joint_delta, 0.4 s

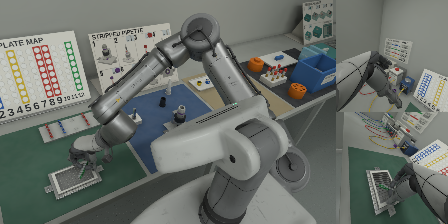R joints 117 28 -108 109 -121 31 -95, 488 125 47, 0 7 -100, 68 74 5, 0, tips 18 39 122, 19 62 123, 7 48 70, -11 46 62. L joints -12 105 58 133 -116 89 -62, 476 393 390, 77 -14 -62, -40 -86 -31, 104, tips 9 10 133, 25 -112 135, 6 -113 135, -11 -113 131. Torso joints 593. Base. Camera -60 221 765, 61 -45 -65, -51 -85 11

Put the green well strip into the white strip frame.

R494468540512493675667500t500505498i501496498m500500500r500500500 L500501500500500500501500 B500500500
